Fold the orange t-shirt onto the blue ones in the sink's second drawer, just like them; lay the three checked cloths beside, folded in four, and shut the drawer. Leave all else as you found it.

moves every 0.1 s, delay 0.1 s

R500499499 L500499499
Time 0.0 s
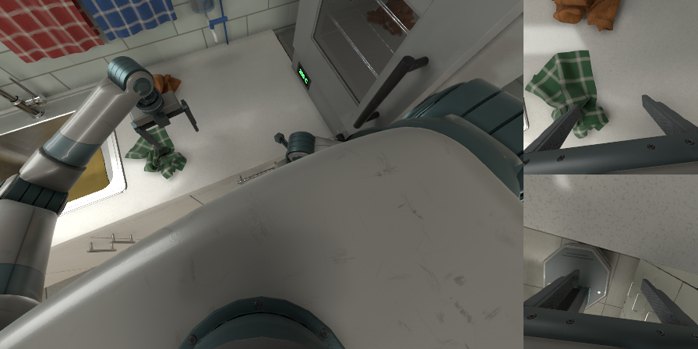C571 R524695310500600500586500551128e607632295 L424660335500600500586500551128e377607265 E470571

E509490
E530465
E557432
E581403
E593389
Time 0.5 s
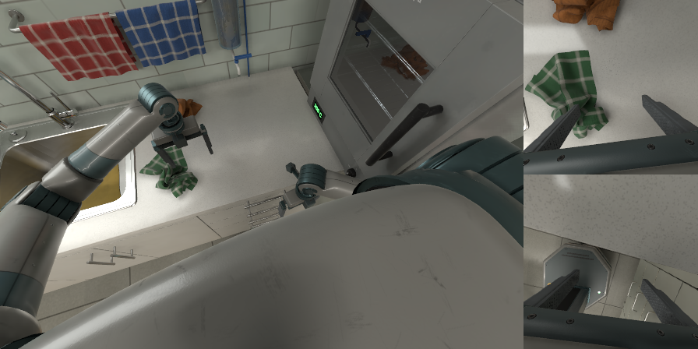C564 R532697306500600500591500542128e613634282 L434662340500600500591500542128e380609276 E476564

E588396
E566421
hold
hold
hold
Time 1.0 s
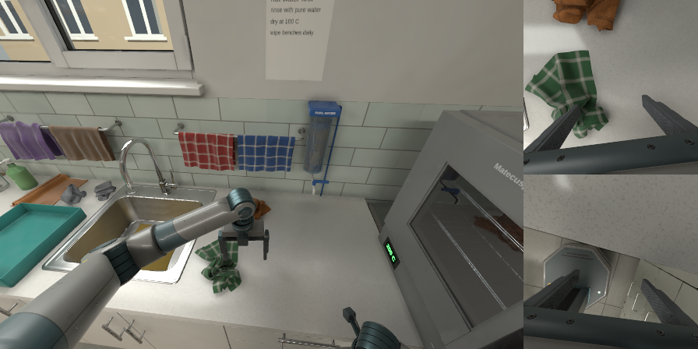C535 R558708281500600500600500502128e623644226 L483673351500600500600500502128e408619314 E499536

hold
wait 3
E507500
E527500
E559500
E593500
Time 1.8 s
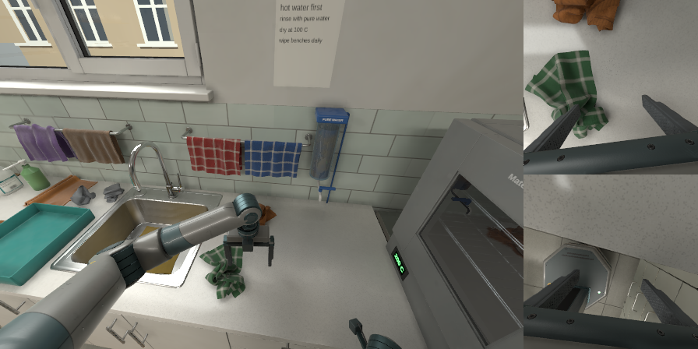C535 R561708278500600500600500498128e623645221 L488673352500600500600500498128e412619318 E502535

E620500
E635500
E635500
E621500
E593500
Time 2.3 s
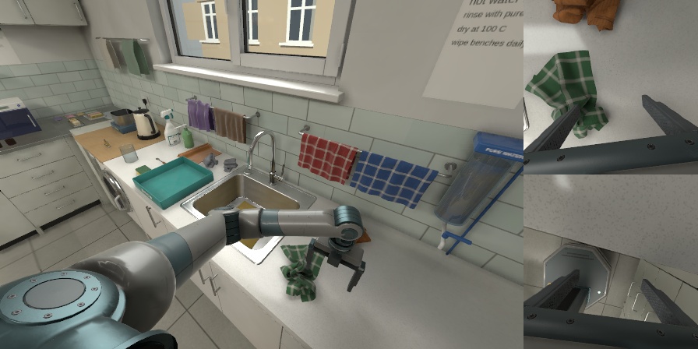C535 R578708234500600500581500442128e598645151 L561673336500600500581500442128e478619351 E536535

E557500
hold
hold
hold
hold
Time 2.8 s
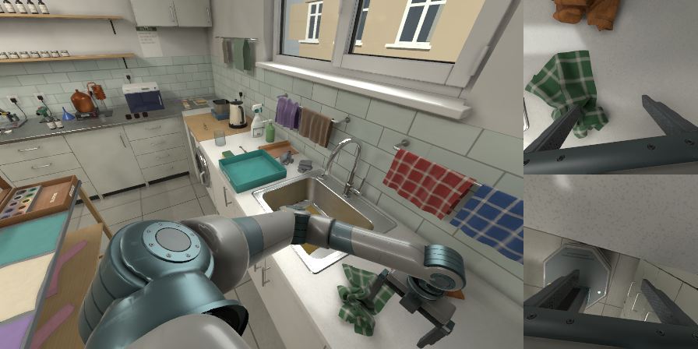C535 R576708207500600500558500419128e568645123 L592673310500600500558500419128e519619350 E555535

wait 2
E499500
E489500
E469500
E442500
E414500
E388500
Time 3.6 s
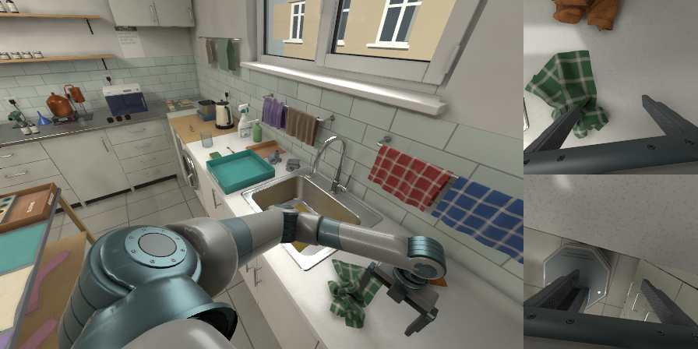C535 R578708216500600500566500425128e579645131 L583673319500600500566500425128e506619352 E549535

E366500
E348500
E334500
E327500
E325500
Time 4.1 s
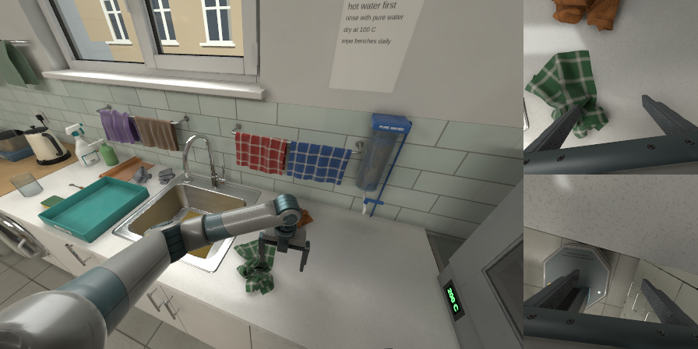C535 R570708264500600500597500477128e619645195 L514673351500600500597500478128e432619334 E514535

E330500
E340500
E356500
E376500
E401500
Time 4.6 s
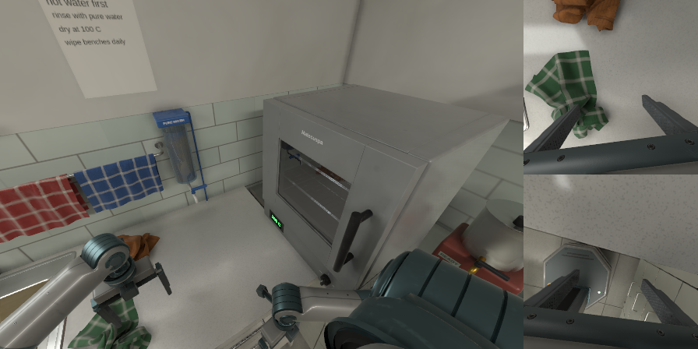C535 R507708307500600500573500569128e591645311 L403673309500600500573500569128e373619231 E457535

E429500
E459500
hold
hold
hold
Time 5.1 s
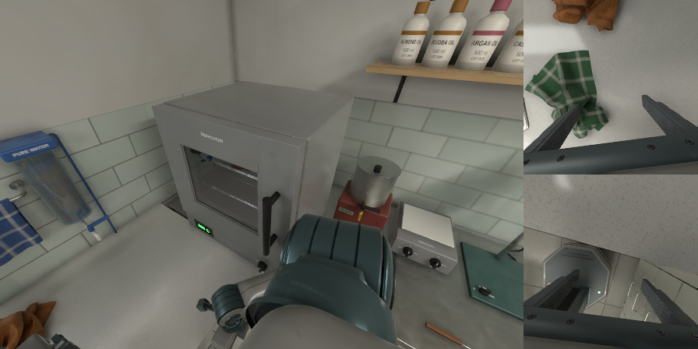C535 R476708305500600500542500591128e554645339 L380673269500600500542500591128e380619185 E435535

hold
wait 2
E498499
E481491
E454478
E429466
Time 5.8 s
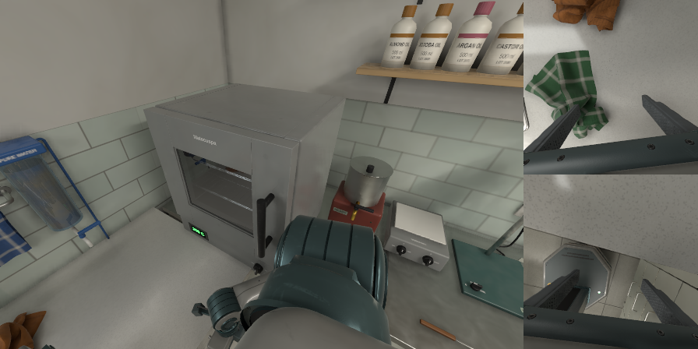C534 R474708304500600500540500592128e551645340 L379673266500600500540500592128e381619182 E434534

E421463
E438471
hold
hold
hold
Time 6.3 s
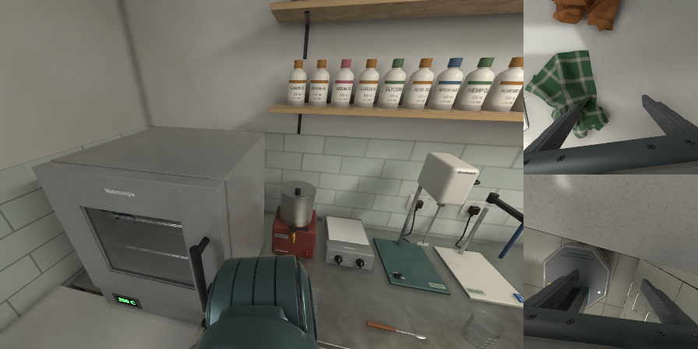C525 R450712292500600500507500600128e511649351 L373677224500600500507500600128e403623145 E415525

hold
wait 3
E504500
E517500
E537500
E560500
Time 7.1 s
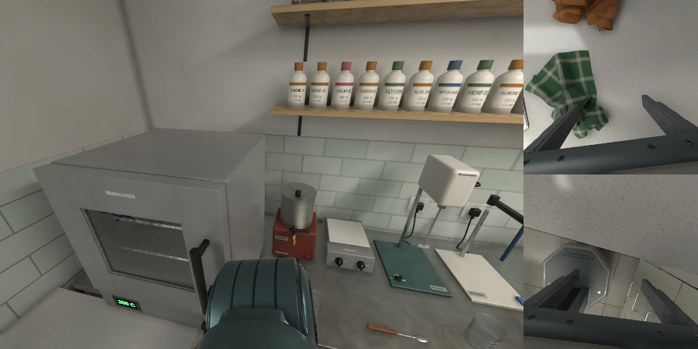C525 R452712293500600500510500599128e514649351 L373677227500600500510500600128e400623148 E416525

E583500
E604500
E624500
E642500
E658500
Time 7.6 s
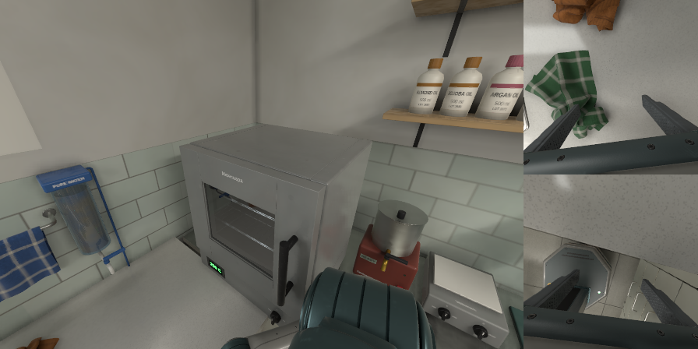C525 R490712307500600500557500582128e572649328 L388677287500600500557500582128e375623205 E445525

E670500
E679500
E685500
E687500
E686500
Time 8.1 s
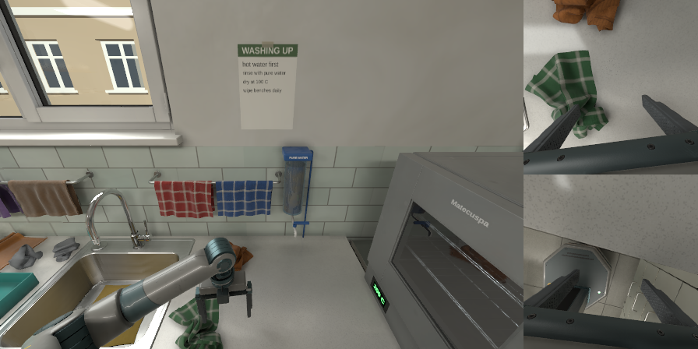C525 R552712287500600500599500513128e623649240 L469677349500600500599500514128e399623303 E493525

E681500
E673500
E662500
E648500
E631500
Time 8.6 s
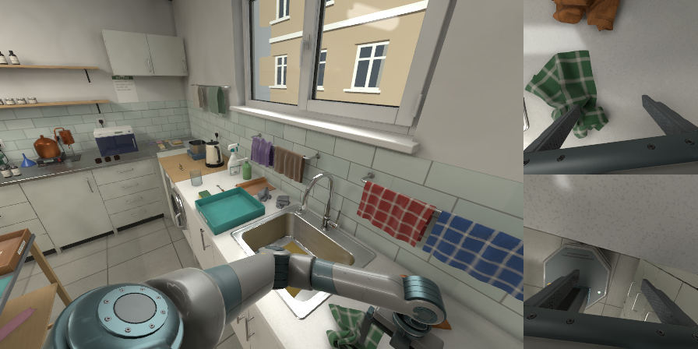C525 R577712210500600500561500421128e572649125 L589677313500600500561500421128e514623351 E553525

E611500
E589500
E566500
E542500
hold
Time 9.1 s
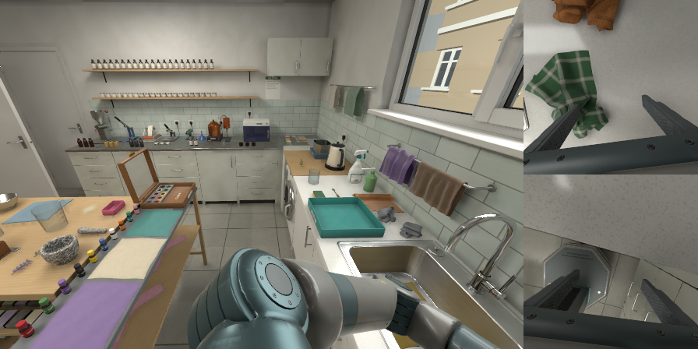C525 R558712172500600500513500401128e511649102 L620677255500600500513500401128e575623325 E583525

hold
hold
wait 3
L498498501
L497491504e504490506
L494482507e508480513
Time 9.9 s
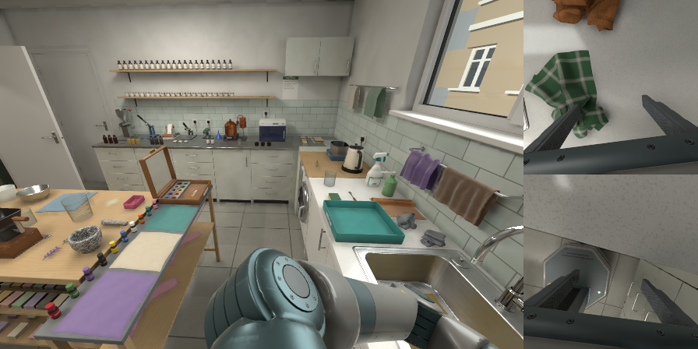C525 R555712169500600500508500400128e504649101 L621677248500600500508500400128e580623321 E586525

L490471513e512466523
L485464519e512457531
L482463526e508455536
L478467532e499464539
L475476539
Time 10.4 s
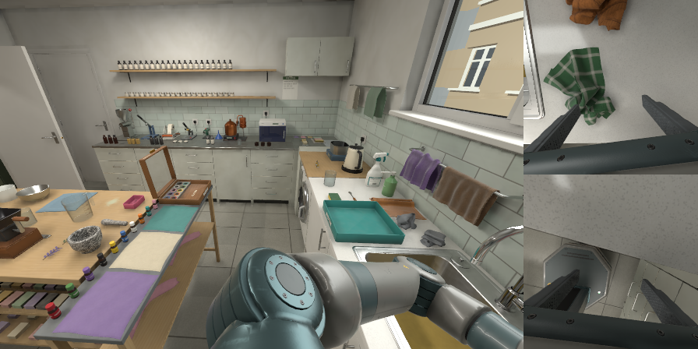C525 R555712169500600500508500400128e504649101 L617665254501600500508500400128e583611330 E586525

L472483545
L471489549
L470492550
L470493551
L470493550
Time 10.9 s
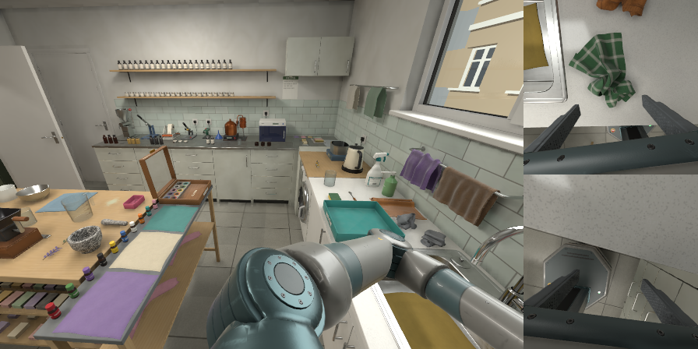C525 R555712169500600500508500400128e504649101 L606660272501600500508500400128e575605348 E586525

L470493550
L471494549
L475495543
L480495534
L487496521
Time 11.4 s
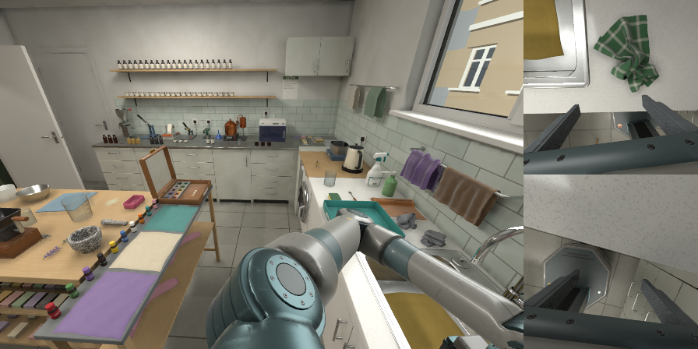C525 R555712169500600500508500400128e505649101 L596657291501600500508500400128e560601365 E586525

hold
hold
hold
hold
hold
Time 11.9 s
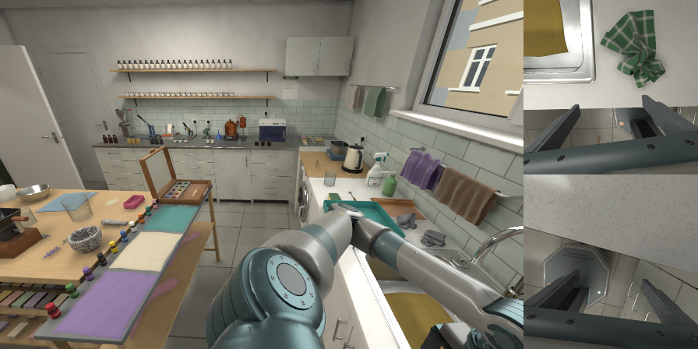C525 R555712169500600500508500400128e505649101 L594657294500600500508500400128e556599370 E586525

hold
L498499500
L498499500
hold
L498499500
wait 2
E494501
E476505
E449510
E418517
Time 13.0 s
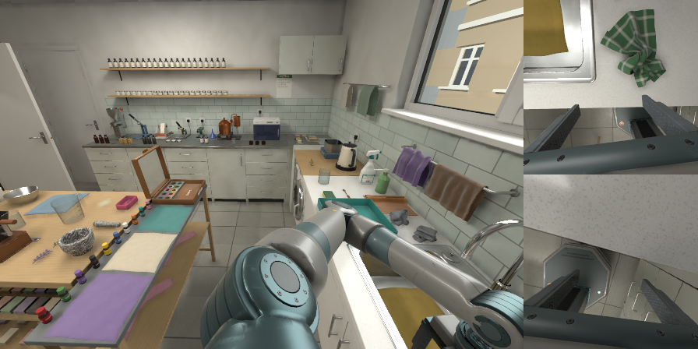C525 R558712172500600500513500401128e511649101 L590656299500600500513500401128e548598373 E583526

E389523
E365529
E347533
E337535
E335535
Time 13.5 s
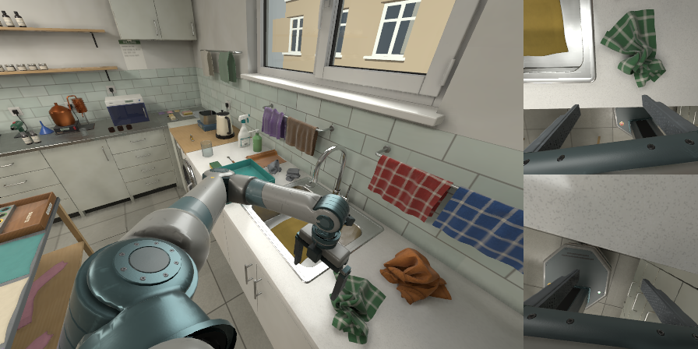C533 R579709220500600500570500429128e584645135 L527653340500600500570500429128e450595374 E546534

E342534
E357531
E379526
E407520
E439513
